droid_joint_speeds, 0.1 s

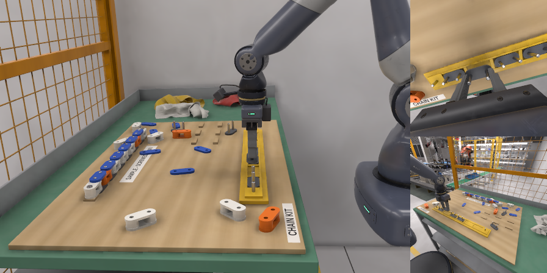R joints 14 27 107 0 46 -12, 413 -85 85, 1 0 -100, -2 -100 0, 45. Torso joints 505. Base. Camera 403 907 422, 12 -95 -29, -99 -11 -5

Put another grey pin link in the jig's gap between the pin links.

[0.00, 0.17, 0.07, 0.00, -0.24, 0.01, 0.69, 0.000, 0.000, 0.000, 0.00]
